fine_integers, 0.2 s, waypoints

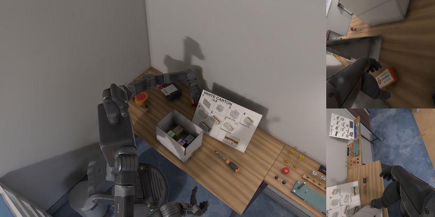R 332 -431 1133, 59 73 -36, 37 -64 -67, 76, tips 15 1 125, 21 92 125, 4 92 125, -12 93 122, -28 93 108. L 577 378 874, 21 25 -94, 0 97 25, 76, tips 15 -1 124, 21 -92 126, 4 -92 125, -13 -93 122, -28 -94 107. Base. Camera 113 -756 2273, 11 61 -78, 97 -22 -3
33196,-43143,113336,-20599,-861,-9368,7589,1507,122,12458,2131,9199,12549,420,9222,12548,-1213,9299,12166,-2764,9325,10775,57735,37766,87402,374,29044,3762,7579,1485,-141,12443,2103,-9220,12553,440,-9220,12534,-1294,-9290,12199,-2767,-9393,10735,0,0,0

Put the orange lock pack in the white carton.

33195,-43121,113345,-20585,-854,-9364,7580,1510,173,12457,2129,9213,12547,421,9236,12549,-1212,9313,12166,-2791,9467,10758,57942,37795,82781,474,29007,3757,6736,1485,-441,12443,2100,-9004,12551,440,-8967,12535,-1294,-8990,12199,-2766,-9193,10835,10,4,-2
